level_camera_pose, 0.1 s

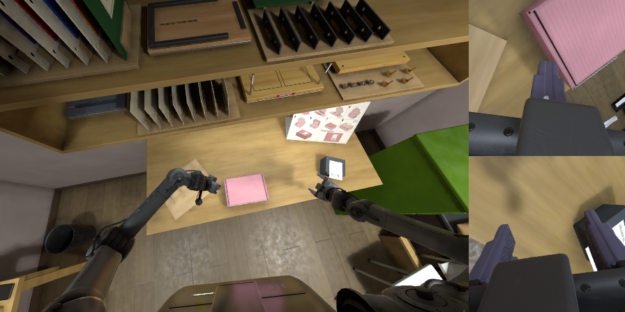R 450 858 172, -1 85 53, 44 -47 76, 82. L -87 852 151, 37 93 5, 80 -29 -52, 0. Base. Head -5 69. Camera 1007, 0 93 36, 100 0 0
R612714293499585553544453576082 L478713288537593505580471448000 B500500500 E500500

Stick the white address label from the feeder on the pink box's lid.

R626714296511576564529436571082 L478713288537593506580471448000
